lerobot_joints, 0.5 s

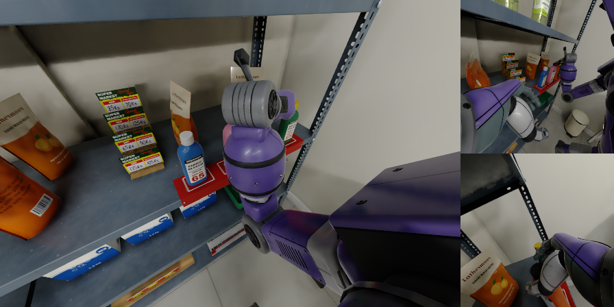R joints 54 0 -2 139 -59 -111 81, 453 -345 181, 77 -31 -55, -36 -93 1, 47, tips 15 16 124, 24 78 125, 6 78 125, -10 40 66. L joints 96 118 -62 125 157 -74 -17, 241 280 214, -41 -58 -71, -82 58 0, 46, tips 15 -16 124, 23 -78 126, 6 -77 125, -10 -40 66. Torso joints 427. Base. Head -31 44. Camera 157 -43 388, 61 -37 -70, -52 -85 0
{"right_j1.pos": 54.0, "right_j2.pos": 0.4, "right_j3.pos": -1.9, "right_j4.pos": 138.7, "right_j5.pos": -59.5, "right_j6.pos": -110.6, "right_j7.pos": 81.4, "right_grip.pos": 49, "right_thumb_x.pos": 15.0, "right_thumb_y.pos": 15.8, "right_thumb_z.pos": 124.2, "right_index_x.pos": 23.7, "right_index_y.pos": 77.8, "right_index_z.pos": 125.5, "right_middle_x.pos": 6.4, "right_middle_y.pos": 78.0, "right_middle_z.pos": 125.0, "right_ring_x.pos": -10.0, "right_ring_y.pos": 40.1, "right_ring_z.pos": 66.0, "left_j1.pos": 96.0, "left_j2.pos": 118.2, "left_j3.pos": -62.1, "left_j4.pos": 124.9, "left_j5.pos": 156.5, "left_j6.pos": -74.4, "left_j7.pos": -16.9, "left_grip.pos": 48, "left_thumb_x.pos": 14.9, "left_thumb_y.pos": -16.2, "left_thumb_z.pos": 124.3, "left_index_x.pos": 23.2, "left_index_y.pos": -77.5, "left_index_z.pos": 125.9, "left_middle_x.pos": 5.7, "left_middle_y.pos": -77.4, "left_middle_z.pos": 125.1, "left_ring_x.pos": -10.0, "left_ring_y.pos": -40.4, "left_ring_z.pos": 66.2, "t1.pos": 426.7, "forward.pos": 0.0, "left.pos": 0.0, "turn_left.pos": 0.0, "pan.pos": -31.5, "tilt.pos": 44.3}

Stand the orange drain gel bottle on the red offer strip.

{"right_j1.pos": 51.4, "right_j2.pos": 9.8, "right_j3.pos": 5.5, "right_j4.pos": 138.2, "right_j5.pos": -39.0, "right_j6.pos": -95.2, "right_j7.pos": 81.4, "right_grip.pos": 54, "right_thumb_x.pos": 15.0, "right_thumb_y.pos": 13.3, "right_thumb_z.pos": 124.2, "right_index_x.pos": 23.7, "right_index_y.pos": 80.2, "right_index_z.pos": 125.5, "right_middle_x.pos": 6.4, "right_middle_y.pos": 80.5, "right_middle_z.pos": 125.0, "right_ring_x.pos": -10.0, "right_ring_y.pos": 40.1, "right_ring_z.pos": 66.1, "left_j1.pos": 96.0, "left_j2.pos": 118.2, "left_j3.pos": -62.1, "left_j4.pos": 124.9, "left_j5.pos": 156.5, "left_j6.pos": -74.3, "left_j7.pos": -16.9, "left_grip.pos": 48, "left_thumb_x.pos": 15.0, "left_thumb_y.pos": -15.9, "left_thumb_z.pos": 124.3, "left_index_x.pos": 23.6, "left_index_y.pos": -78.1, "left_index_z.pos": 125.7, "left_middle_x.pos": 5.7, "left_middle_y.pos": -77.1, "left_middle_z.pos": 125.1, "left_ring_x.pos": -10.0, "left_ring_y.pos": -40.4, "left_ring_z.pos": 66.3, "t1.pos": 427.2, "forward.pos": 0.0, "left.pos": 0.0, "turn_left.pos": 0.0, "pan.pos": -31.4, "tilt.pos": 44.3}
